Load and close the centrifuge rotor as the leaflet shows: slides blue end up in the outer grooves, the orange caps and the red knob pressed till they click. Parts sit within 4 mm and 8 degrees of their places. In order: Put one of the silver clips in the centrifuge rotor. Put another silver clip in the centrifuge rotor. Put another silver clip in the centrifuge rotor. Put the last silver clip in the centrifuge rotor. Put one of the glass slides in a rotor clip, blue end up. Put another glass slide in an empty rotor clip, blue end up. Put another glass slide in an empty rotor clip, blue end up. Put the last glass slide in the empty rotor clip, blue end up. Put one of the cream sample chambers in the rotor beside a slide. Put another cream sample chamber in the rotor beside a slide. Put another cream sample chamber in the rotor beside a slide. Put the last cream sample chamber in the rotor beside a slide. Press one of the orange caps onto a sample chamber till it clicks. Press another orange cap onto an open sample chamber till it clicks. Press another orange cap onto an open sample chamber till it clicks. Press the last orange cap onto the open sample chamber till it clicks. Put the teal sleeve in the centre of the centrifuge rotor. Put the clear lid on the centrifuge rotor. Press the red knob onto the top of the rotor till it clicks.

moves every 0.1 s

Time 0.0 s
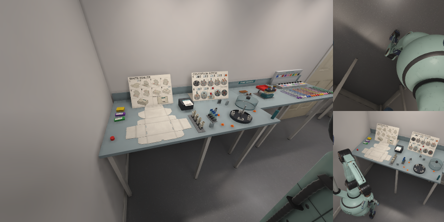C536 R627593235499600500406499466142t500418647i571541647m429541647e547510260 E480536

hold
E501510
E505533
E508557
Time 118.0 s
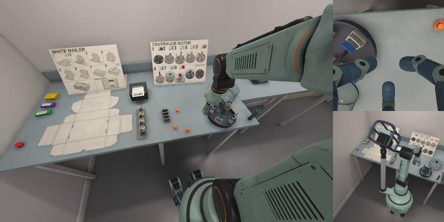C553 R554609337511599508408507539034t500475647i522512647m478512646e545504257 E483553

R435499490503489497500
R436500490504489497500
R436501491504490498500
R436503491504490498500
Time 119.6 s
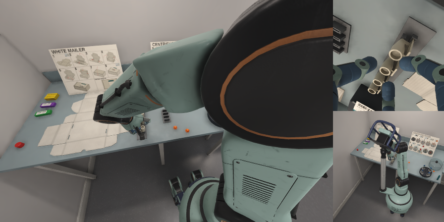C553 R467621324515592536402518493034t500475647i522512647m478512646e522511274 E483553

R500500500
hold
R500504500500499500500
R501511499500498500500
R501519499
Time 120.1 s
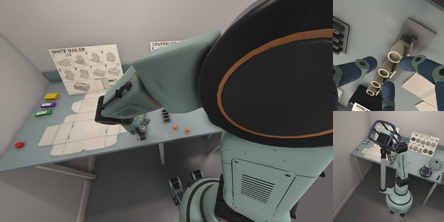C553 R467622324514592536402518492034t500475647i522512647m478512646e521512275 E483553

R501526499
R500522500
R500511500
R500502500
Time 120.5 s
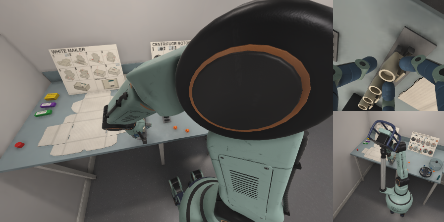C553 R468632324514592536402518491034t500475647i522512647m478512646e517514277 E483553

hold
hold
Rt500505500i496498500m504498500
hold
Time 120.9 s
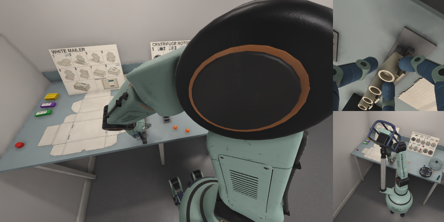C553 R467632324514592536402518491030t500477647i520511647m480512646e517514277 E483553

Rt500505500i496498500m504498500
Rt500505500i496498500m504498500
Rt500502499i497499499m502499499
Rt500507497i491495496m509495496
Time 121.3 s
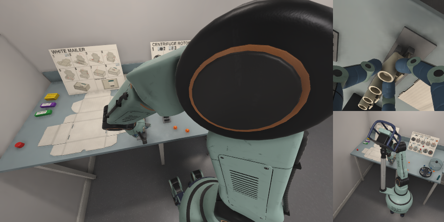C553 R467632324514592536402518491022t500482646i516509646m483510646e517514277 E483553

Rt500512494i485492492m515491492
Rt500514493i483491490m518489489
R500494500i485492491m517489490
R501482500t500508497i491496496m511491494
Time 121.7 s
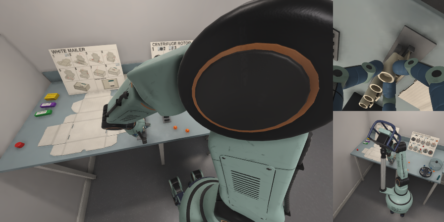C553 R467630324514592536402518491017t500484645i513507645m485510645e518514277 E483553

R509472501500508500500
R523465504500521500500
R535466508499532500500t500509496i490495495
R543473509499540500500t500511494i488494493m514490492
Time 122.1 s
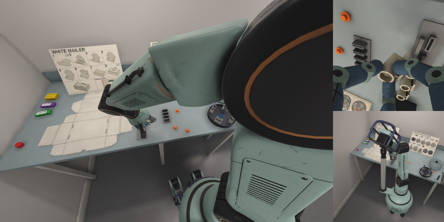C553 R479616326525593528405517526017t500483646i513507645m485509646e526510274 E483553

R547481510500543500500t500512494i486493492m515489491
R548485511500544500500t500513493m516488490
R550488511500545500500
R550490511500545500500t500512494
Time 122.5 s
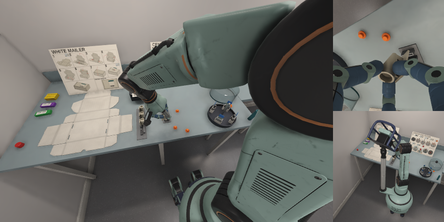C553 R500609330536593507441516579017t500484645i513507645m485510645e533508274 E483553

R550491511500545499500
R550492511500545499500
R550493511500545500500
R550495511500544500500t500511495i488494493m514488492
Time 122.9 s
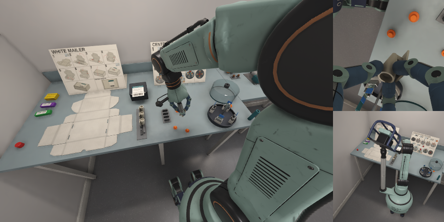C553 R522606334532593483505517598017t500484645i513507645m485509646e538508276 E483553

R551496511500544499500t500509496i490495495m512489493
R550496510500543499500i491496495m511490493
R551497510500544499500t500510495i489495494m514489492
R552497510501544499500t500511495i488494494m515489491
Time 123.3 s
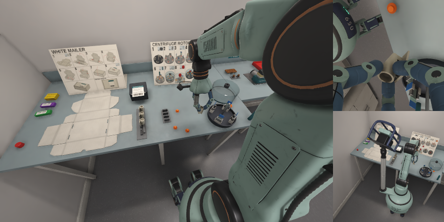C553 R544604338514593466566517574017t500484646i513507645m484509646e542509280 E483553

R552498510501544499500t500513494i487493493m517487490
R551499509500544499500
R552500509500544499500i487493492m516488490
R552501509500544499500
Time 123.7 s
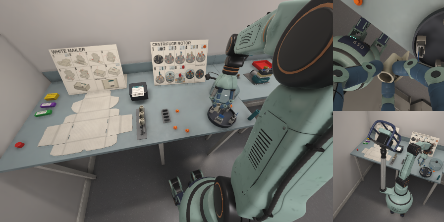C553 R563604341493593464596516524017t500484646i512507645m484509646e550511286 E483553

R551502508500543499500
R551503508500544499500
R547505507501541499500
R543507506501537499500
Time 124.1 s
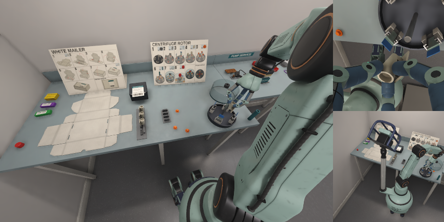C553 R586606346472593478588516454016t500484646i512507644m484509646e561514291 E483553

R534508505500529499500
R522510503500520499500
R512508502500511499500
Rt499508496i494497497m511491493
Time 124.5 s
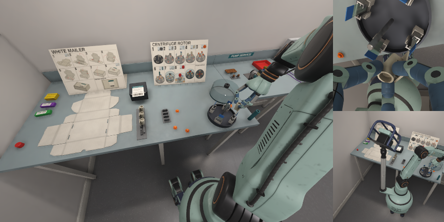C553 R595609347467593485572515433016t500484646i512507644m484509646e567516293 E483553

Rt499508496
R500500500t499509496m512490493
Rt499509496
R500501500500498500500
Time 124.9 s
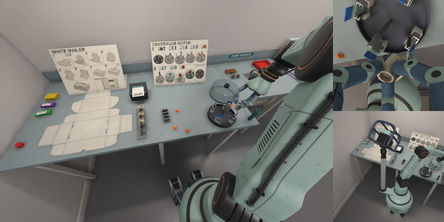C553 R595609347468593485573515433017t500483646i512507645m484508646e567516293 E483553

R501503500501493499500
R501508500501492499500
R500516500t499510495m513490492
R501520500t499510495i493496496m514490492
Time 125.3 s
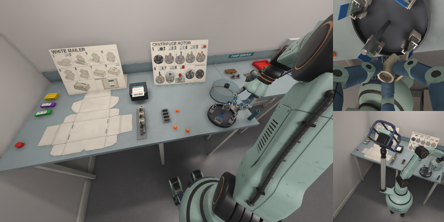C553 R595614347469594484578515439017t500483646i512507645m484508646e568517294 E483553

R502518499t499510495i492496496
R502512498t499510495
Rt499510495m514489492
hold
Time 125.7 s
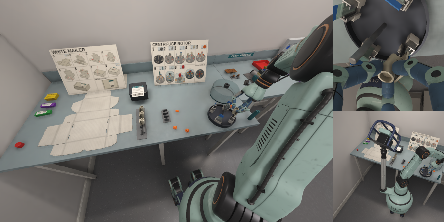C553 R596618347469594484578515439017t500483646i513507645m484509646e569518296 E483553

hold
R500501500
R501503501
R501505501
R500505501
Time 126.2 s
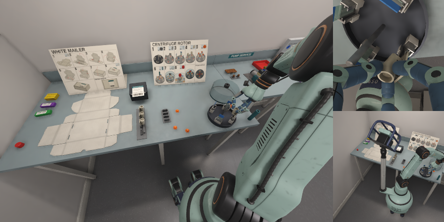C553 R596620347469594484578515439017t500483646i513507645m484509646e569519296 E483553

R500505500t499510495i493496496
R500506500
R500506500
R500505500
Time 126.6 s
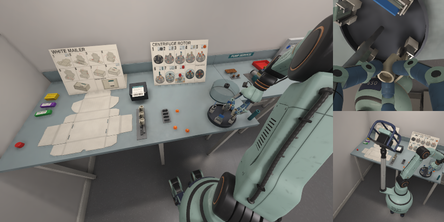C553 R596622347469594484578515439017t500483646i513507645m484508646e570520297 E483553

R500505500
R500506500t499511495i493497497m515489491
R500506500t499511495
R500506500t499511495
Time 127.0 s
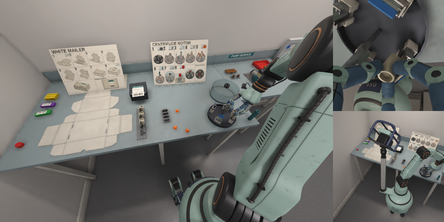C553 R596625347470594484578515439017t500483646i513507645m484509645e570520298 E483553

R500505500
R500505500
R500506500t499511495i492496496
R500506500t499511494m516488490
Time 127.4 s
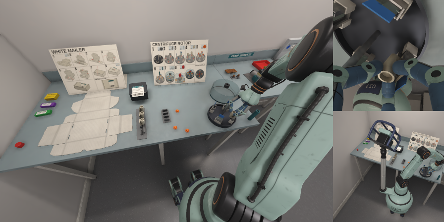C553 R596627347470594484578515439017t500483646i513507645m484509645e571521299 E483553

R500505500t499512494i491495495m516487490
R500505500t499512494
R500506500t499512494
R500505500t499512494m515488490
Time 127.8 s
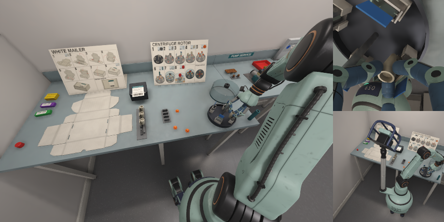C553 R596630347469594484578515439017t500484645i513507645m484509645e571522300 E483553

Rt499512494
Rt499513494i490495495m516488490
Rt499513494m516487490
Rt499513494
Rt499509496i494497497m511492494
Rt500502499i499499499m503498499
Rt500499500i501501500m499501500
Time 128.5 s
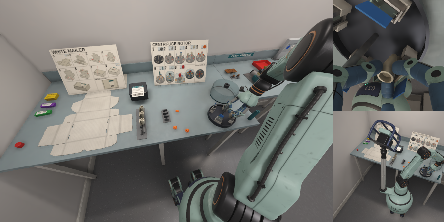C553 R596630347470594484578515439018t500482646i513507645m483508646e572522300 E483553

Rt500497500i503502500m497502500
Rt500496500i504503500m496503500
hold
hold
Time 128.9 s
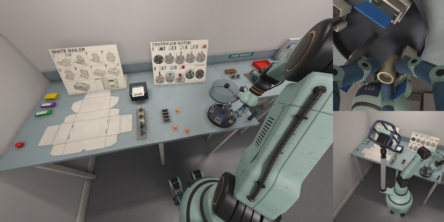C553 R596630347470594484578515439027t500478646i517510645m479511646e572522300 E483553

hold
hold
R499499499
hold
Rt500499500i501501500m501500500
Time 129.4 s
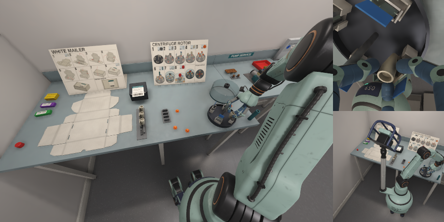C553 R596630347470594484578515439028t500478646i517510645m479511646e571522300 E483553

hold
Ri501500500
Rt500499500
hold
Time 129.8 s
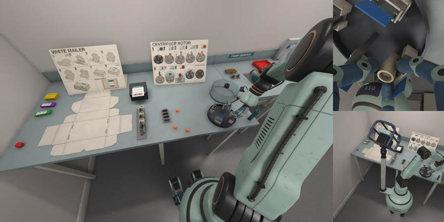C553 R596630347469594484578515439028t500478646i518510645m480511646e571522300 E483553

hold
R500486500
R500471500
R499456499
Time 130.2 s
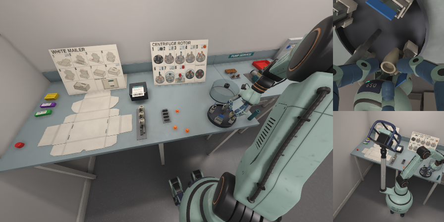C553 R596626347469594484578515439028t500477646i518510645m480511646e570520297 E483553

R496448499500497500500i501501501
R481459499500484500500t500499501i502502502m500501501
R463477498500469501500m499501501
R452490498499461501500
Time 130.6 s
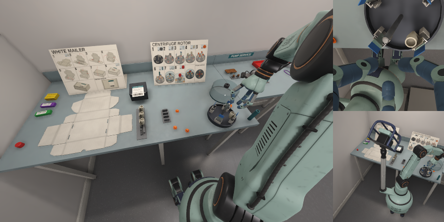C553 R588607346474594478590515460031t500476646i520511646m479512646e562515291 E483553

R449496497499458500500t500499500i501501500
R449499497499457500500
R447500496499457501500
R447500496500457501500
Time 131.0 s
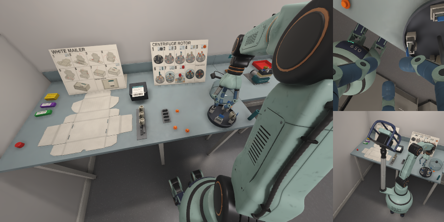C553 R566605344493594465596515522032t500475647i521512646m479512646e551512288 E483553

R448501496500457501500
R447502496499457501500
R447503496499458501500
R448502495499457500500
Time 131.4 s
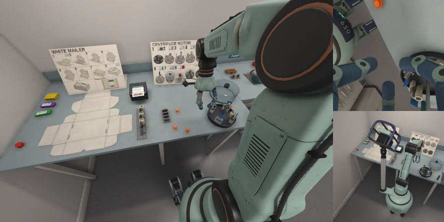C553 R543606342516593468562516577033t500475647i521512646m479512646e543511285 E483553

R449503494500457500500
R448504494500458501500
R448504494499458501500
R449504495499457500500
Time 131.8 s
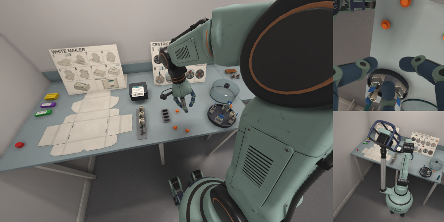C553 R521608340533593483502517599033t500475647i521512646m479512646e536510282 E483553

R450505495500457500500
R450506494500458500500
R450506494500458500500
R450507494500457501500
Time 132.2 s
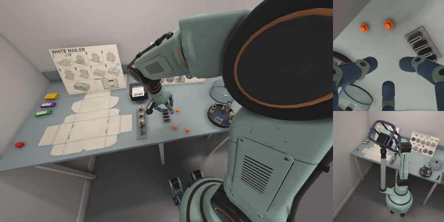C553 R500610339538592507442518580033t500475647i521512646m479512646e529511280 E483553

R450508494500457501500
R452509494500458500500
R452511495500459500500
R457513496500463500500
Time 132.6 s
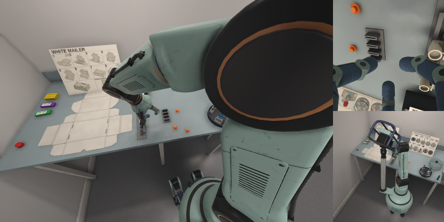C553 R477614337526592528406518528033t500475647i521512646m479512646e523512278 E483553

R465514496500469500500
R476515498500478501500
R486513499500487501500
R494508499500494501500
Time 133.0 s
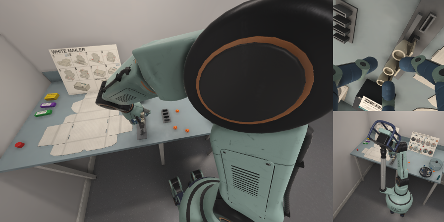C553 R466620336515592535402519494033t500475647i521512646m479512646e519514279 E483553

R498503500
hold
hold
R500507500500500500500
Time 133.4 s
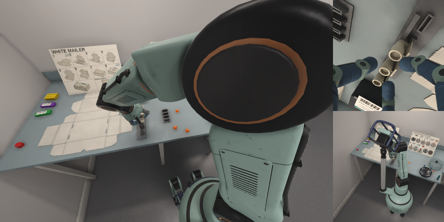C553 R465621336514593535402518492033t500475647i521512646m479512646e519514279 E483553

R500516500500499500500
R500524501
R500526501
R500517500
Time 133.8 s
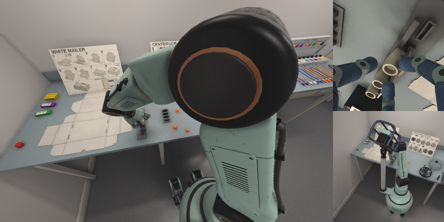C553 R465630336514593535402518491033t500475647i521512646m479512646e515517281 E483553

hold
hold
hold
hold
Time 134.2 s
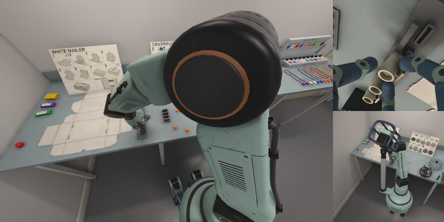C553 R465632336514593535402518491033t500475647i521512646m479512646e514517282 E483553

R500500500t500505500i496498500m504498500
hold
Rt500505500i496497500m504498500
Rt500502500i498499500m502499500
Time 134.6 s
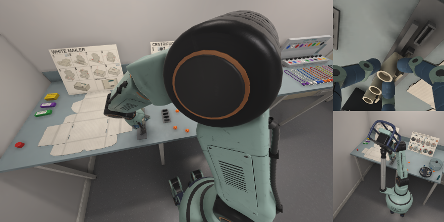C553 R465632336514593535402518491025t500480647i518510647m482510647e514517282 E483553

Rt500504498i494497497m506497497
Rt500510496i488493494m513493494
Rt500514493i482490490m519489489
Ri486492493
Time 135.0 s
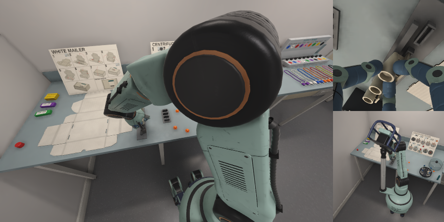C553 R465632336514593535402518491017t500483645i513507644m485510646e514517282 E483553

R500499500t500511495i489495495m514489492
R500489500t500508497i493497497m510491494
R502478500500501500500m510490494
R516468503500509500500t500508496i492497496
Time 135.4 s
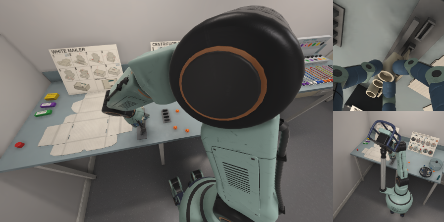C553 R465628336514593535402518491017t500483646i513507645m485510646e517515280 E483553

R532463507500517500500
R546467510500524500500t500510495m511490493
R553475511500529500500t500511495i490495495m513489492
R557481512499532500500t500512494i488494494m515488491
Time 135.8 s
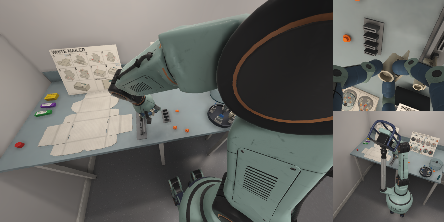C553 R481614339522593530403517519017t500483646i513507645m485509646e528510276 E483553

R559485513499532500500t500513494i487494493m516487490
R561488514500533499500
R561490514500533499500
R561492514500533500500
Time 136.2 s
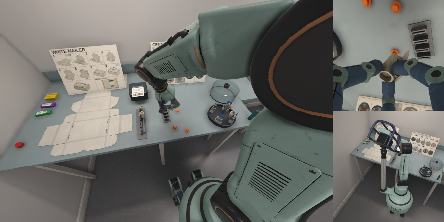C553 R510607345534593514427517567017t500483646i513507645m485509646e536508275 E483553

R560494513500532500500
R561495514500532499500
R562495514500533499500
R563497514500533499500i488494493m515487490
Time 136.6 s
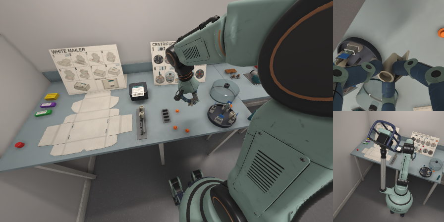C553 R536604350536593496467517593017t500483645i513507645m485509646e540509279 E483553

R562498514501532499500
R562499514501533500500
R562501513500533500500
R563502514500533499500
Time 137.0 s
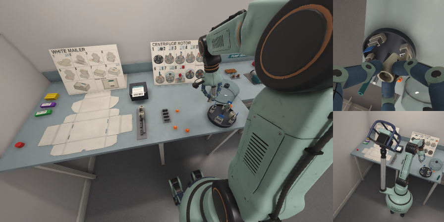C553 R563604355529594480516516597017t500483646i512507644m484508646e545512288 E483553

R561504513501531499500t499513493i489494494m515486490
R555506511501528499500
R549508509500525499500
R535510507500518499500t499512495i492496496m513488492
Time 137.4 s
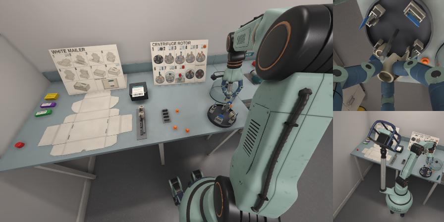C553 R586606360518593469555516582017t500483645i512507644m484508646e555519300 E483553

R522511505501511499500t499510495i495497497m512489493
R509507502501505499500i496498498m511490493
Rt499510495
R500500500
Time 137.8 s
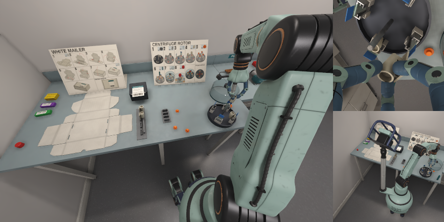C553 R592609361515594468564515575017t500483645i513507645m484508646e558522303 E483553

hold
Rt499510495i495497497m512489492
R501501501500497501500
R501503502500495502500
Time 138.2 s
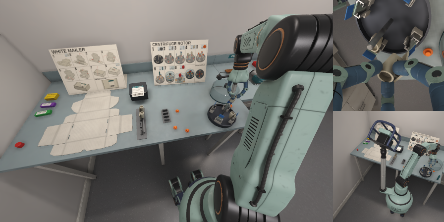C553 R593609362515594469562516577017t500483645i513507645m484508646e558522303 E483553

R501511502500496501500t499511494i494496497m513489491
R500519501
R501519502t499512494m514488491
R502515502t499512495
